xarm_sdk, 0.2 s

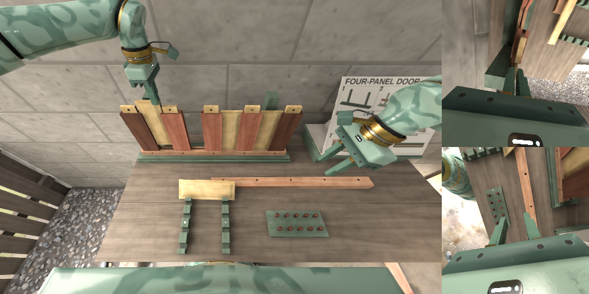R 363 -294 248, 0 29 -96, 100 0 0, 35. L 567 211 317, 0 3 -100, -100 0 0, 5. Base. Head 0 51. Camera 143 0 603, 62 0 -78, 0 -100 0
right.set_servo_cartesian([363.1, -293.9, 248.4, -179.8, -16.7, 89.9])
right.set_gripper_position(272)
left.set_servo_cartesian([566.7, 211.5, 316.9, 179.9, 1.7, -90.0])
left.set_gripper_position(42)
base.move(0.0, 0.0, 0.0)
head.move(-0.1, 51.5)

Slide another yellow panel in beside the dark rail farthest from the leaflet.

right.set_servo_cartesian([363.1, -293.9, 248.3, -179.8, -16.7, 89.9])
left.set_servo_cartesian([566.4, 211.4, 291.3, 179.9, 1.8, -90.0])
left.set_gripper_position(2)
base.move(0.0, 0.1, 0.0)
head.move(-0.2, 51.3)
